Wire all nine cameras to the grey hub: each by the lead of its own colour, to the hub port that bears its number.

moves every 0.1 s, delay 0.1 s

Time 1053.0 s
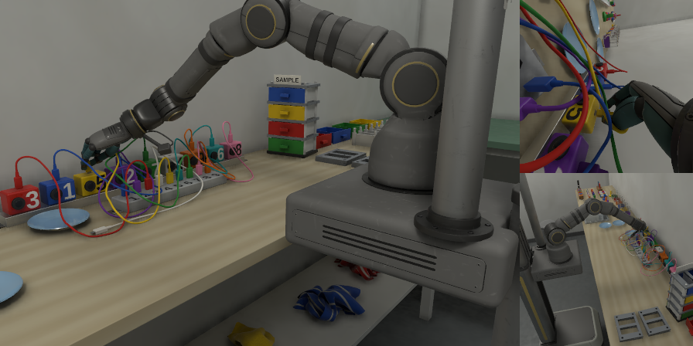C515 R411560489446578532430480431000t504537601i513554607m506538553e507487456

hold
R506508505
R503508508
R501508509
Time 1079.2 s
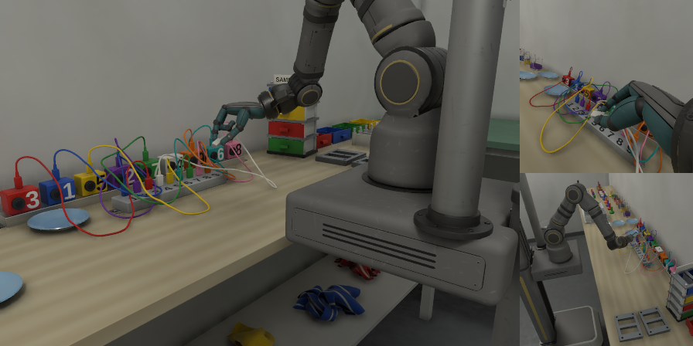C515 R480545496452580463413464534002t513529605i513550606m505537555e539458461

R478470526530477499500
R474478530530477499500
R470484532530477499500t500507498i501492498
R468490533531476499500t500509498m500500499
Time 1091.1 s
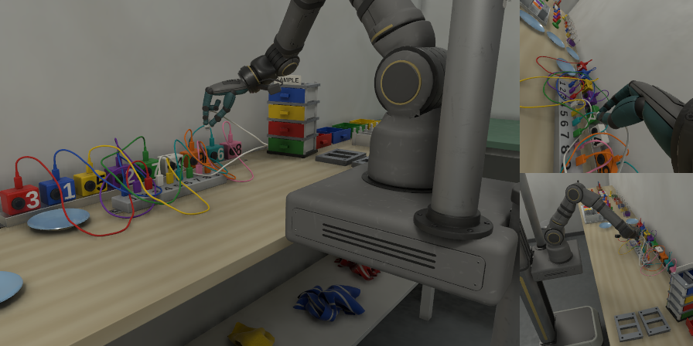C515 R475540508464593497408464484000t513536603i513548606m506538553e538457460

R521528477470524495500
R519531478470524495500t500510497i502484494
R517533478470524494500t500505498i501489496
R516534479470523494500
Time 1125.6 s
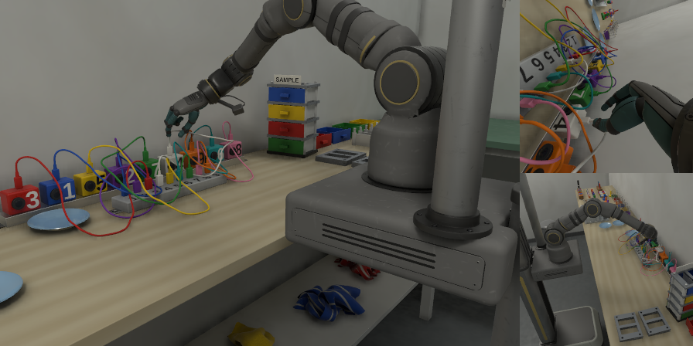C515 R450548527458586529425485435010t513523604i513555605m505536561e525478474

R527485455505491494500
R525497454505491494500
R522508457505491494500
R514520466505492495500
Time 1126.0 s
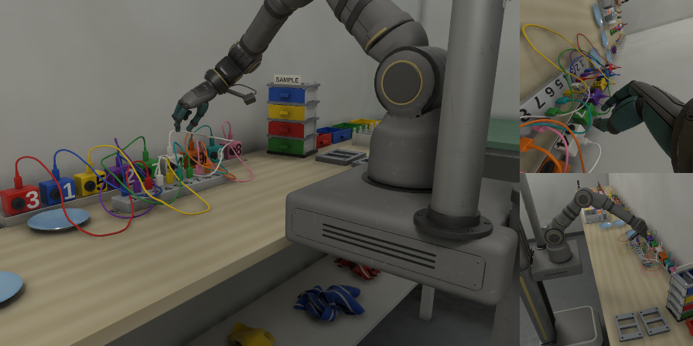C515 R458544513460586531431493428009t513524605i513555605m505536562e530465465

R506529476504493496500
R498532488503495497500
R494531497
R493524501
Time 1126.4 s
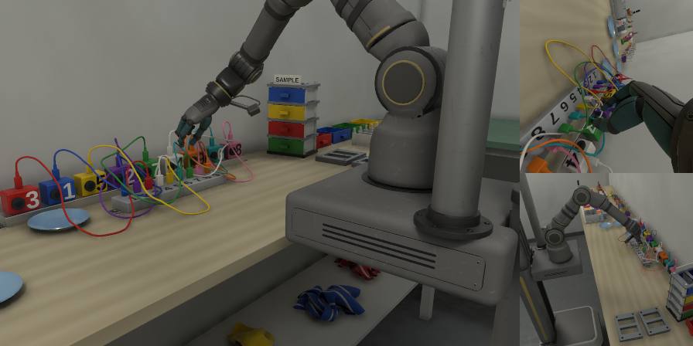C515 R460552506461587532436499423009t513524605i513555605m505536562e530463462

R494517503
R496510503
hold
hold
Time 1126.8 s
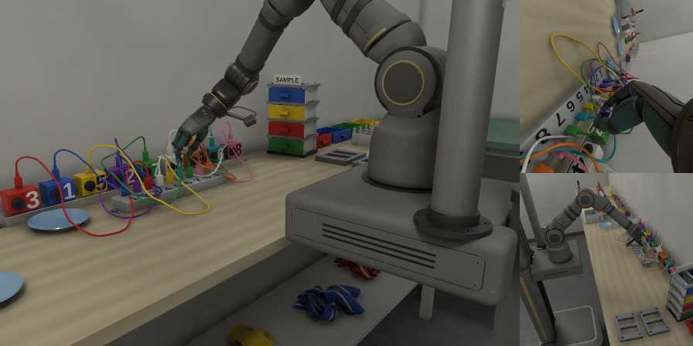C515 R458558507462587532436500423009t513524605i513555605m505536562e527467464

hold
hold
R498504502t500499500i500501500
R496509503
R494513504
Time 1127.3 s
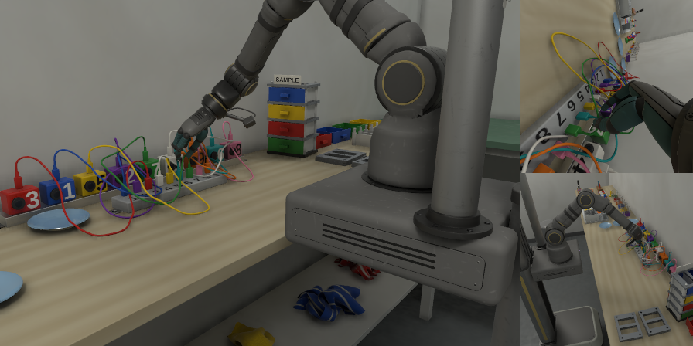C515 R458558507461587532436500423010t513523605i513555605m505536562e527467464

R493514504
R493515504
R493515504
R495511503
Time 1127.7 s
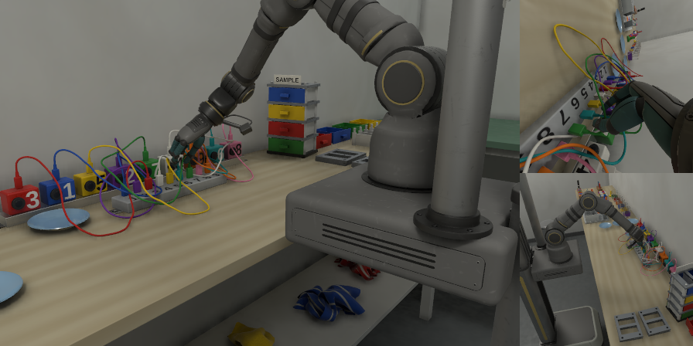C515 R456563508462587532436500423010t513523605i513555605m505536562e525471466

hold
hold
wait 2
Rt500505500i500495500
R500499500
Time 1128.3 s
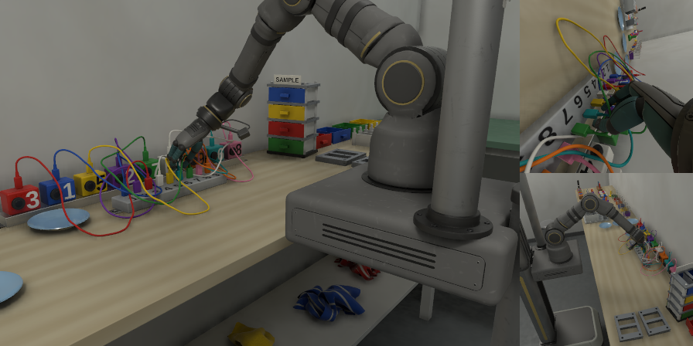C515 R455565509461587532436500423010t513523605i513555605m505536562e523473468

Rt500505500i500495500
Rt500505500i501494500
Rt500505500i501495500
R500500501t500505500i501494500
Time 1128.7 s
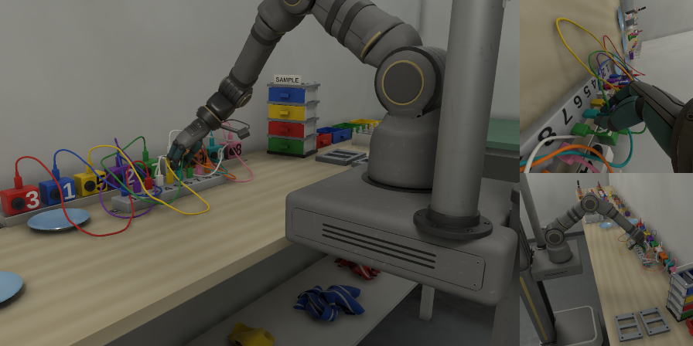C515 R455565509461587532436500423002t513529605i513549606m505536562e523473467

Rt499505500i500494500
Rt500505498i501494498
R501501501t501514495i502485494m500500498
R502502501t502522491i504479490m500500497
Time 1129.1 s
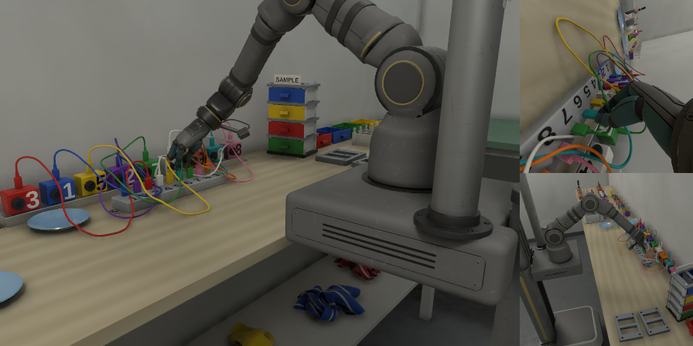C515 R455565509461587532436500423000t513531605i514545606m505536562e523473468

R503503501t502525490i504478490
R503504502t503525490m500500497
R502505502497504502500
R501506503495509504500m500500497
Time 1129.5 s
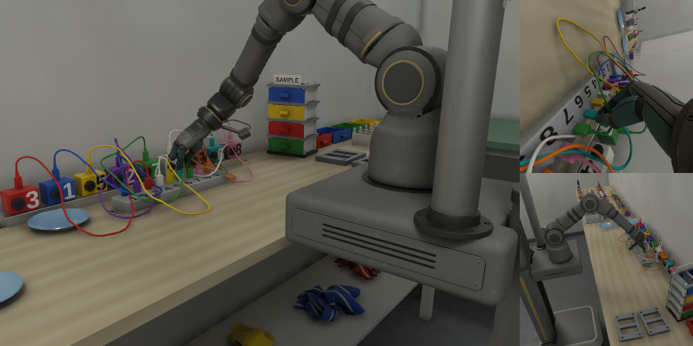C515 R455565509461587532436500423000t511532605i514543605m505536559e524473468

R502507502493511505500
R503507502493512505500
R502508502494510504500m500500497
R501508503495508503500
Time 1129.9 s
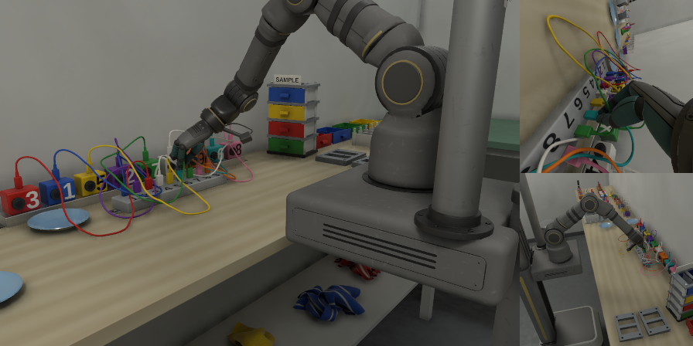C515 R455565509460586530430492430000t510533605i514543606m505536556e525473469

hold
hold
Rm500501499
hold
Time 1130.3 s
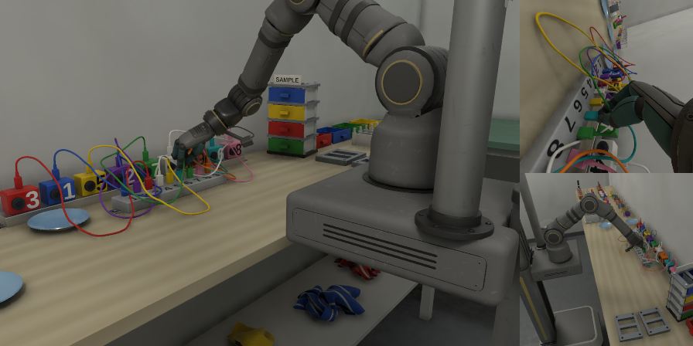C515 R456566509458586529425486435000t510534604i514544606m505536554e526473470

hold
R501504502t505519492i503481491
R501501501500500500500t504508496i501492496m500500504
R501500501t503496499i499505499m500500506
Rt503491500i499509499m500501507
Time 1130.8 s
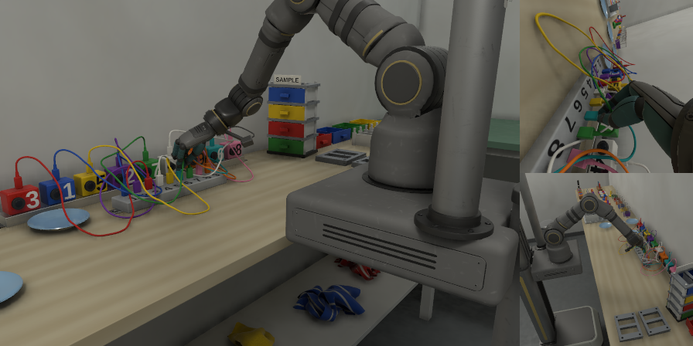C515 R456566509458586529425486435000t510534604i514545606m505537555e526473470

R499499501502498499500t502490501i499509500m500500503
R499499501503495497500t502490501i499508500m500500502
R498499501506491495500t501494501i500502500m500500501
R498499501507488493500t500499500m500500502
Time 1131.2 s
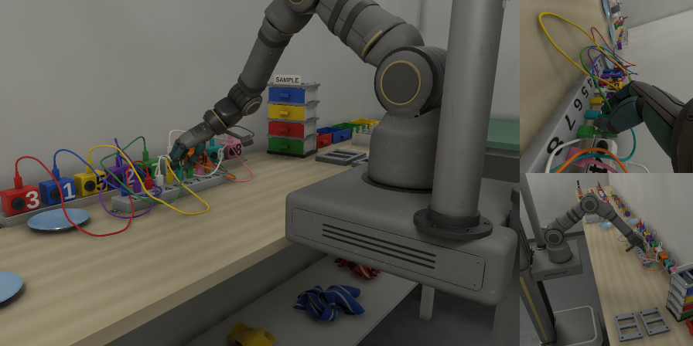C515 R455565509459586530428489432010t513523604i513555605m505537560e526473469

R498499502508488493500t500501500
R498500502506490494500
R498500501504494496500m500499501
hold
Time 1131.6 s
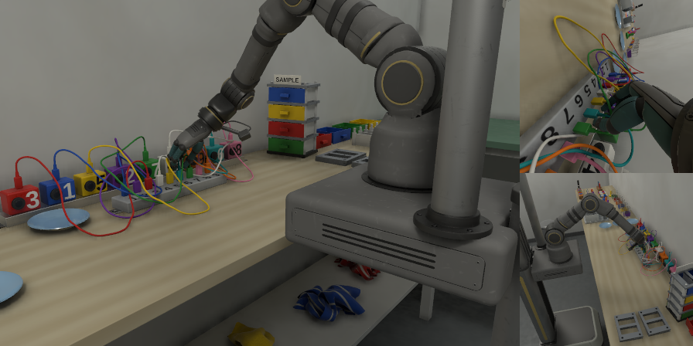C515 R455565509461587531435498424009t513524604i513554605m505537562e524473468

hold
hold
hold
R502496499
R505490497
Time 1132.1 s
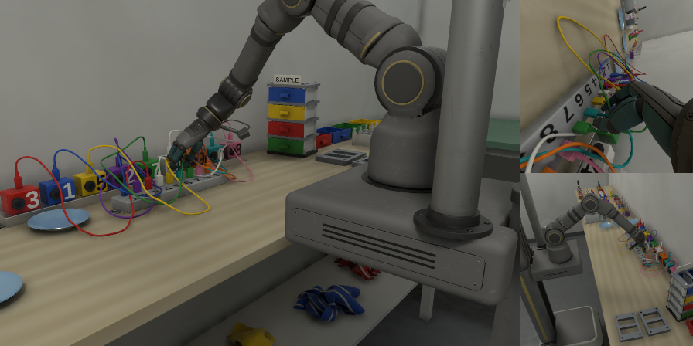C515 R455565509462587532436500423008t513524604i513554605m505536562e523474468

R510481495
R516474495
R522471500
R527472508
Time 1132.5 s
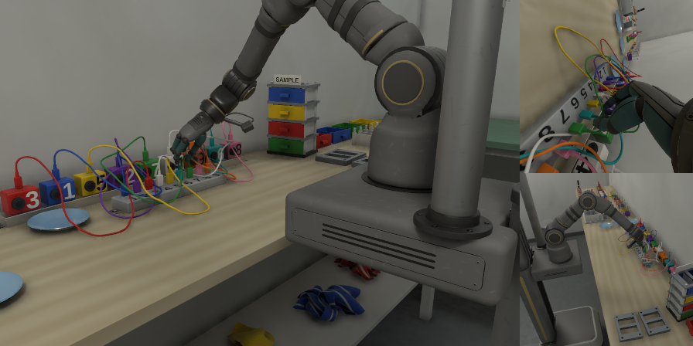C515 R458560508462587532436500423008t513524604i513554605m505536562e525470466

R528480517
R526490523500499500500
R519501524
R512509523
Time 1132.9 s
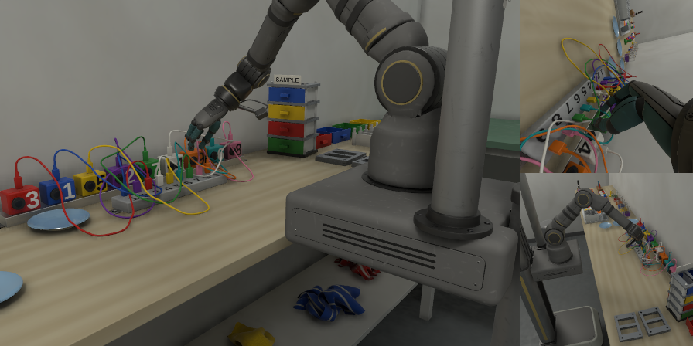C515 R466554513461587532436500423008t513524604i513554605m505536562e530465465

R505511517
R502510512
R500507506
hold
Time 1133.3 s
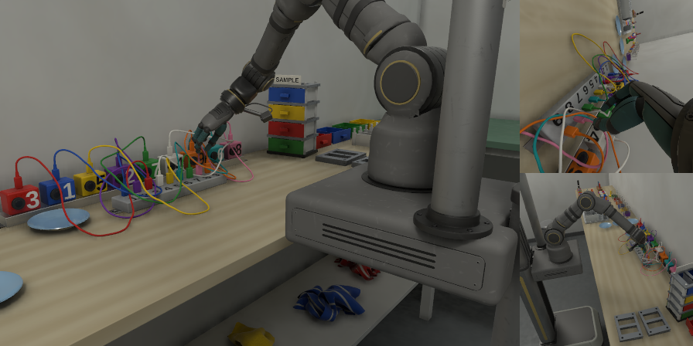C515 R468557518461587531437500422008t513524604i513554605m505536562e529469469

hold
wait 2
R500502501t499498500i499503500
R499505501
R498510502i500502500
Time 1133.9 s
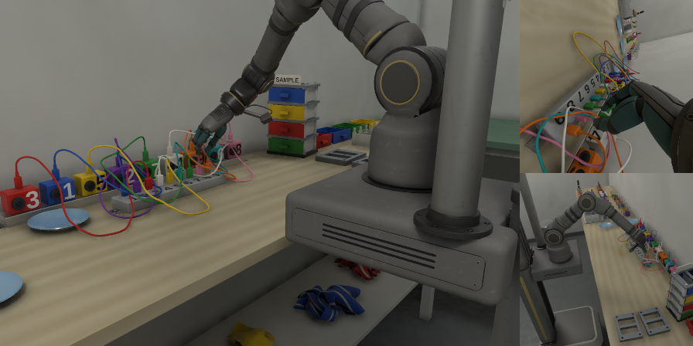C515 R468558518461587532437500423009t513524604i513554605m505536562e529470469

R496515503t500499500
R495518504
R495519505
R495518505
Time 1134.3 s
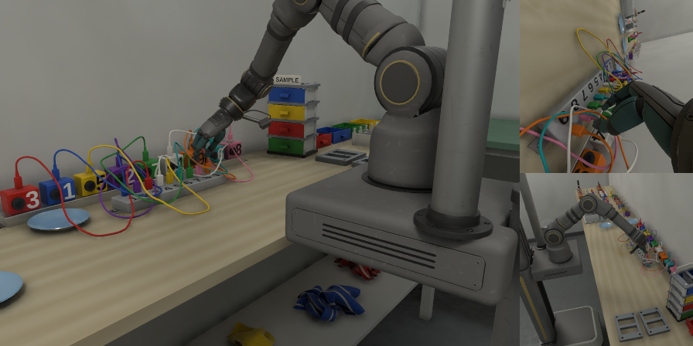C515 R467562519461587532437500423011t513522604i513556605m505536562e528472471

R496515505
R496511504
R498508504
Rt500497501
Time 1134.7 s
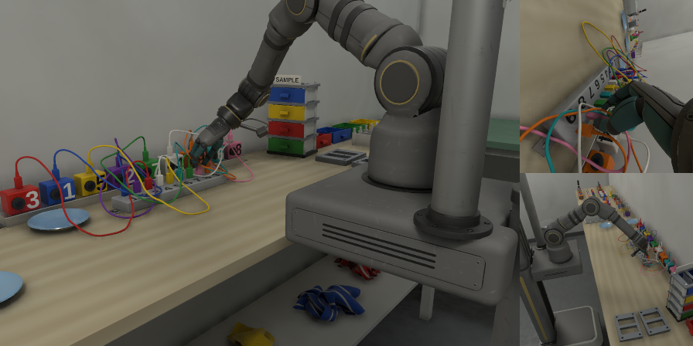C515 R465567520461587531437500423009t513525604i513556605m505536562e526476473

R499504502t500496501
Rt500494501i499503501
Rt500493501
hold
Rt500492502i499504501
Rt501497502i500500501
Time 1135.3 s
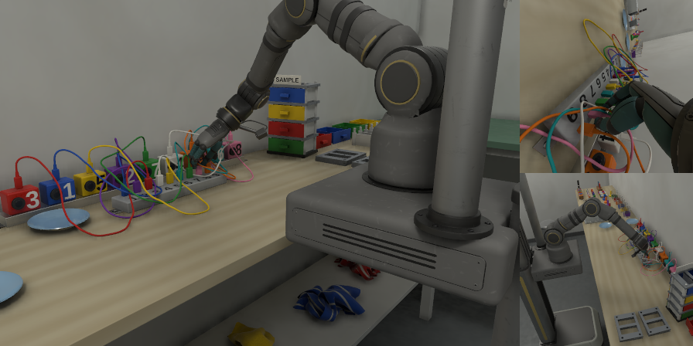C515 R465567521461587532437500423007t512526604i513554605m505536562e526477474

R500502502t500502501i500496500
Rt501504500i501495500
Rt501500500i500497500
R500501501t501508498i501491497m500500499
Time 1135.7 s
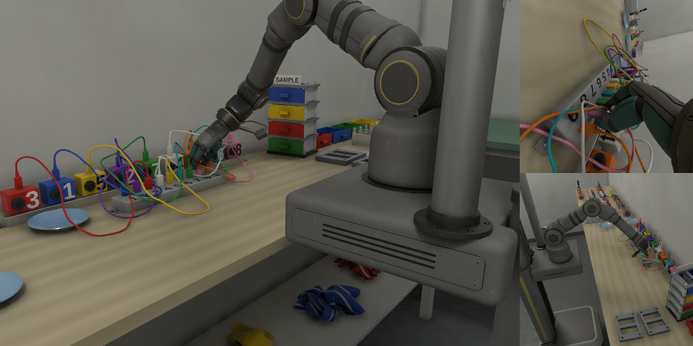C515 R465568521461587532437500423005t512527605i513553606m505536562e526477474

R500503501t502516495i503483494m500500497
R500504501t503521492i504478491
R501505501m500500497
R501506501m500500497
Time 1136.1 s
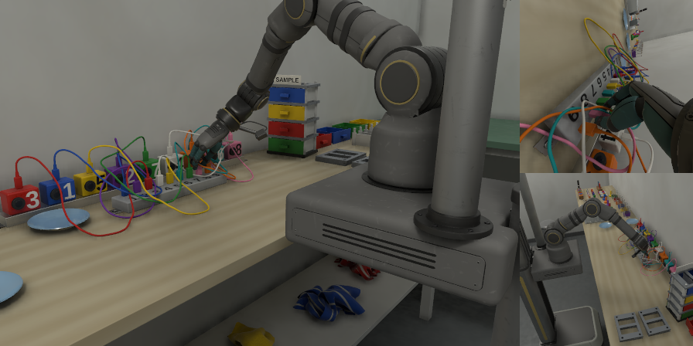C515 R465568521461587532437500423003t512529604i513551605m506537560e526478474

R501506501
R501507501m500500497
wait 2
Rm500500498
hold
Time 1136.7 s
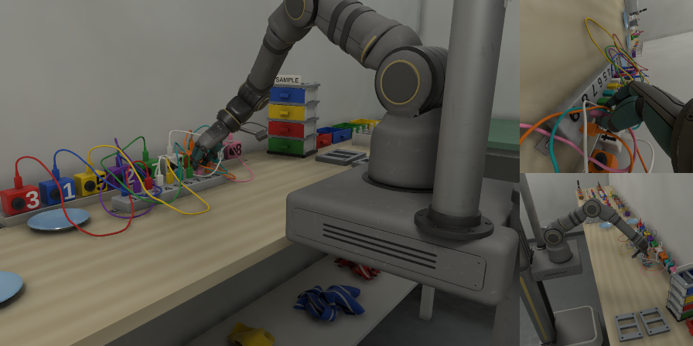C515 R465568521461586532437499423002t512529604i513551606m506537555e526478474

hold
R500506501m500501498
R500506500
hold
R499507500
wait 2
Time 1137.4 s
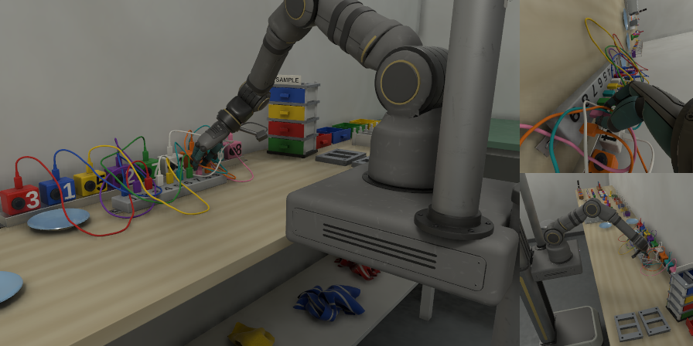C515 R465568521461586532437499423003t511529604i513551606m506538553e526478474

R500503500t503515495i503484494
R501501501500500500500t501505499i501494499
R502500501t500499500i500501500
R502498500t500499500i499501500
R504493498t500498500i499501500
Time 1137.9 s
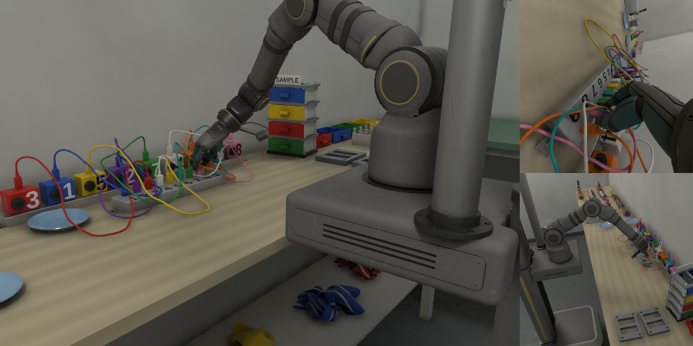C515 R465568521460586531437499422004t511528604i513553606m506538553e526478474

R508484495500501500500t501497500i500502499
R517469487t500496500i500502499
R525454480t500497500i500502499
R533446474t501498500i500501500m500499503
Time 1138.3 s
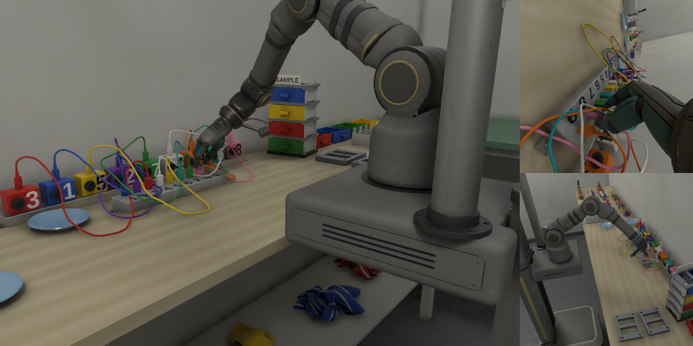C515 R467565520461586532436499423008t511526604i513555605m506538553e528474472

R536446471m500499506
R533455473t501499500m500499507
R526467478499499499500i500499500m500499504
R516481486m500499503
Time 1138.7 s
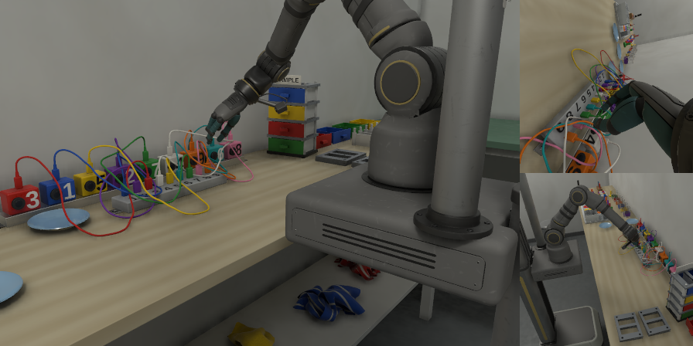C515 R477549512461586533436500423010t512524604i513556605m506536558e536459462

Rm500500502
hold
hold
R501499500m499501501
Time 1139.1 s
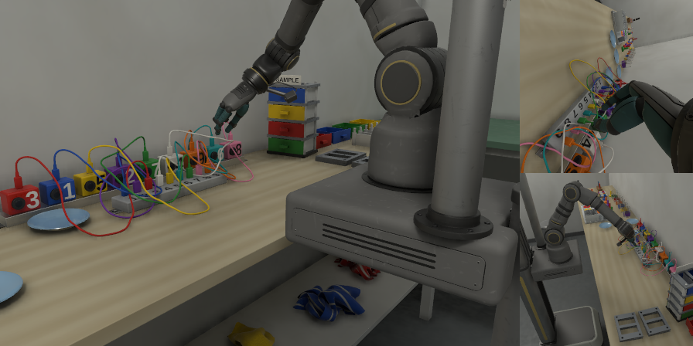C515 R481544508461587532437500423010t512523604i513556605m506536561e540456458

hold
R499500500t501502500i500498500
R494501498t501503499i500496499
R487503494t501501500i500498500m500500501
R476507488t500502500i500497500
R465511483t501505499i501494499m500500498
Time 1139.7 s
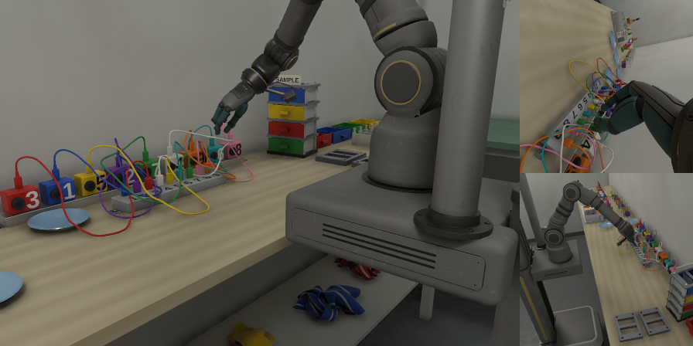C515 R480544507461587531437500423007t513526604i513553605m505537562e540456458

R454514478t500499500i500499500m501500500
R447517475i500503501m500500501
R444521476t499497501i499504501
R445526479
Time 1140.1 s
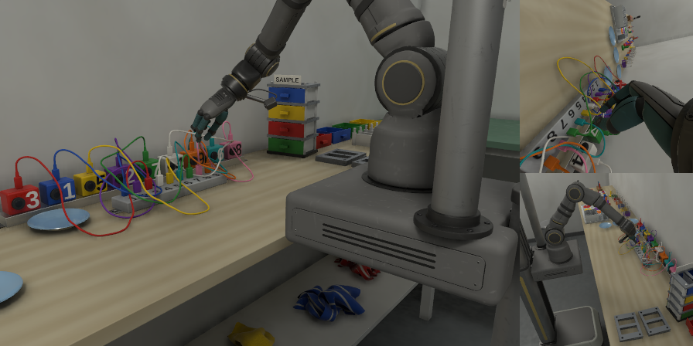C515 R468548502461587531437500423005t513526604i513551605m505536562e535458458

R451531486
R459533494e475528513
R469532500
R479528505
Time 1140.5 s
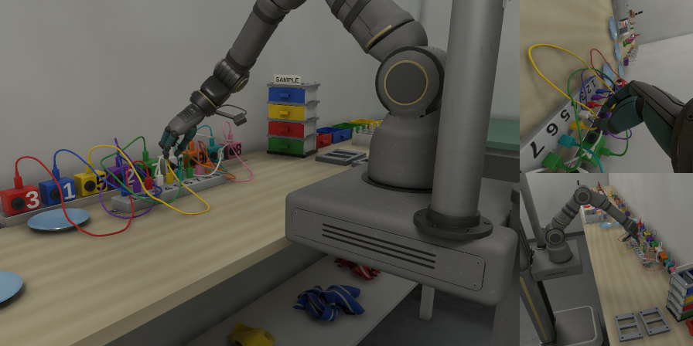C515 R452557496461587531437500423008t512525604i513553606m505537563e526465460

R487521505
R492514505
R496508503
hold
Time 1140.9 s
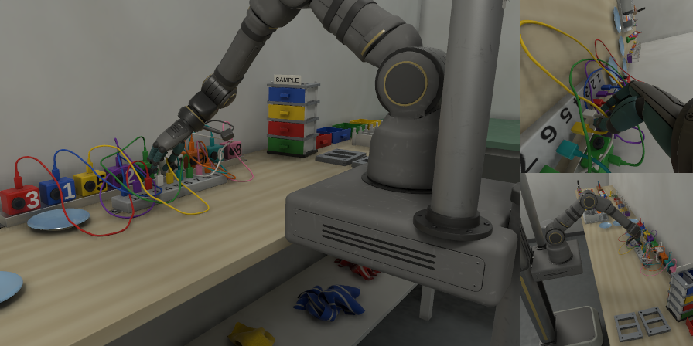C515 R446564497461587531437500423008t512525604i513553606m505537563e522471463

hold
hold
hold
R501499501t500505500i501494500
R501498501
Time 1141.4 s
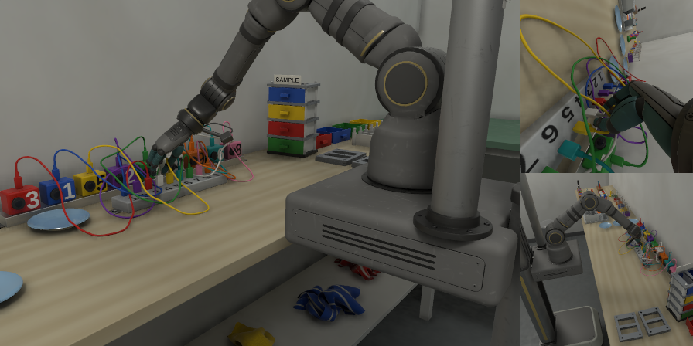C515 R446565498461587531437500423008t512525604i513553606m505537563e521472464

Rt500505500i501493500
R500499501t500505500i500494500
R500500501t500505500i500495499
R500501501t500505500i500499499
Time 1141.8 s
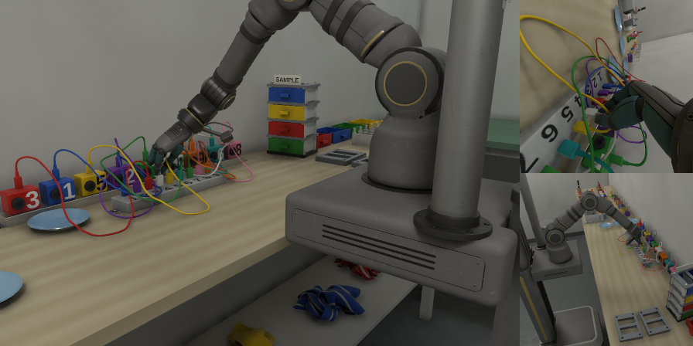C515 R446565498461587531437500423000t513531605i513547606m505537563e521472464

R500502500t500503499i501493498
R500503500500501500500t501508497i502488496m500500498
R500504500498504501500t502513495i503483494m500500497
R500506500496507503500t502514494i503483493
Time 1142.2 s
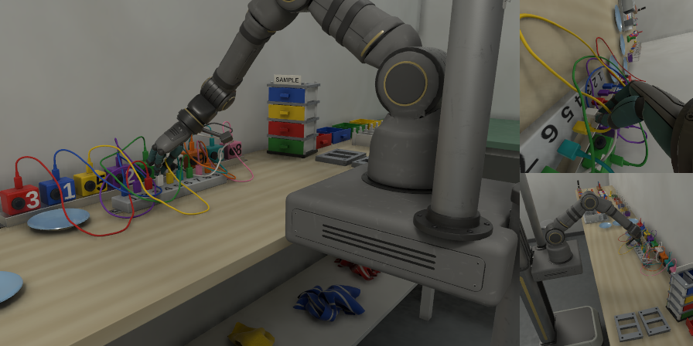C515 R446565498461587532436500423000t512532605i514545606m505537562e521472464

R501506500494508504500m500500497
R502507501494508504500t502514495
R502508501495507503500m500500497
R502508501496506503500
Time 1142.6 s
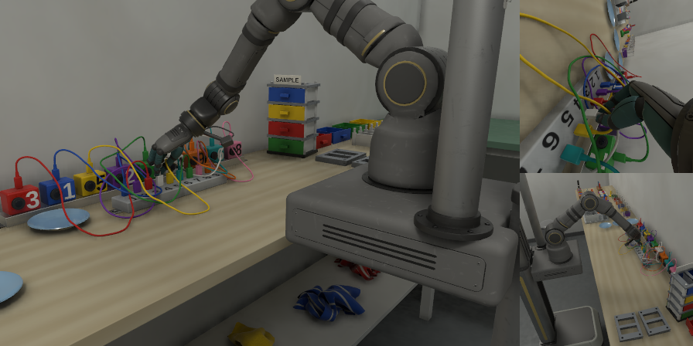C515 R445566497459586530430492429000t511532604i515545606m505537558e522472465

hold
Rm500500498
R501507502
Rm500500498
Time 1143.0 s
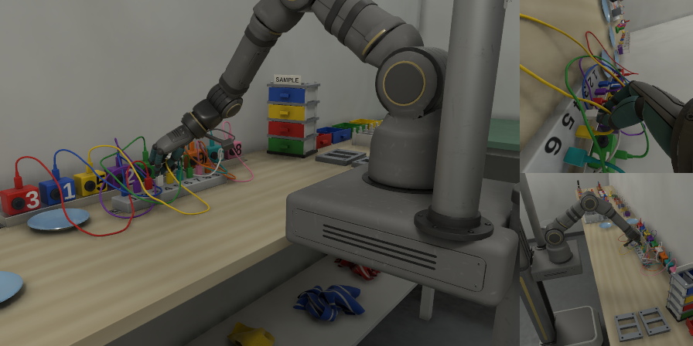C515 R446566497458586529428489431000t510533604i515545606m505537556e523472466

hold
Rm500501498
hold
R501504501t503508497i501490496m500500501
R501501501500500500500t502499500i499500499m500499506
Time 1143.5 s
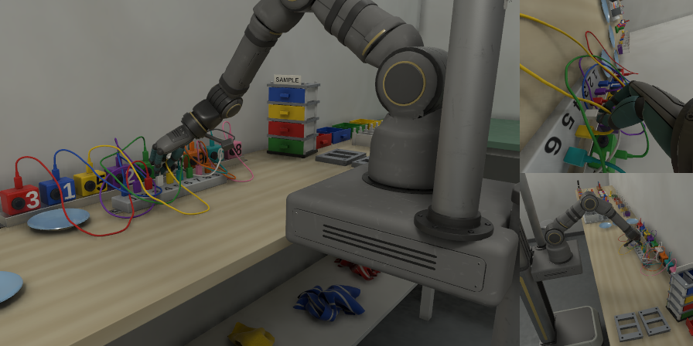C515 R445566497458586529428489431000t510533604i515545606m505538553e523472466

R502500501t502493500i498507499m500499507
R502498500t502492500i498508499m500500504
R503494499t502492501i499508500m500500502
R505488496500499499500i499506500m500500502
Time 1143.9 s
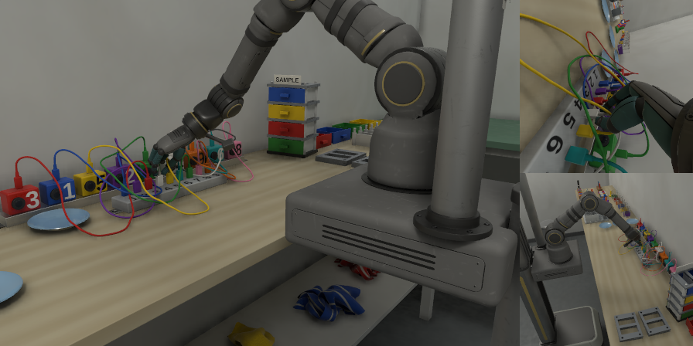C515 R446566498458586529428489431005t512527604i513551605m505537560e523472466

R508476492500498498500t501499500i500501500
R510464488500497497500t500501500m500500502
R507453485500495497500
R502447483501494496500
